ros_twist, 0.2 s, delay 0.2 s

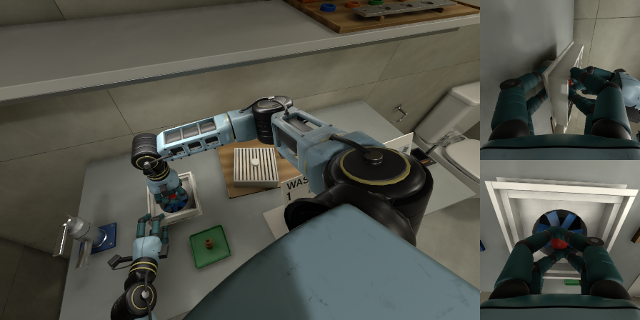R 470 -118 74, 0 0 -100, -42 -91 -1, 0, tips 19 -7 132, 19 0 128, -19 8 132, -19 0 127. L 437 -39 68, 75 -56 -35, 28 -21 94, 26, tips 19 21 128, 19 -22 131, -19 -22 131, -19 14 129. Base. Head -46 52. Camera 105 -55 645, 43 -44 -79, -72 -70 0

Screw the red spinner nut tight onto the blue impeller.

right_twist: {linear: {x: -0.003, y: 0.000, z: -0.006}, angular: {x: 0.00, y: 0.00, z: 0.00}}
right_gripper: {position: 0.000}
right_thumb: {thumb_x: 0.002, thumb_y: 0.022, thumb_z: -0.011}
right_index: {index_x: 0.000, index_y: -0.026, index_z: -0.016}
right_middle: {middle_x: 0.000, middle_y: -0.030, middle_z: -0.018}
right_ring: {ring_x: 0.000, ring_y: 0.025, ring_z: -0.015}
left_twist: {linear: {x: 0.000, y: 0.000, z: 0.000}, angular: {x: 0.00, y: 0.00, z: 0.00}}
left_gripper: {position: 0.011}
left_thumb: {thumb_x: 0.000, thumb_y: 0.000, thumb_z: 0.000}
left_index: {index_x: 0.000, index_y: 0.000, index_z: 0.000}
left_middle: {middle_x: 0.000, middle_y: 0.000, middle_z: 0.000}
left_ring: {ring_x: 0.000, ring_y: 0.000, ring_z: 0.000}
cmd_vel: {linear: {x: 0.000, y: 0.000}, angular: {z: 0.00}}
head: {pan: 0.00, tilt: 0.00}
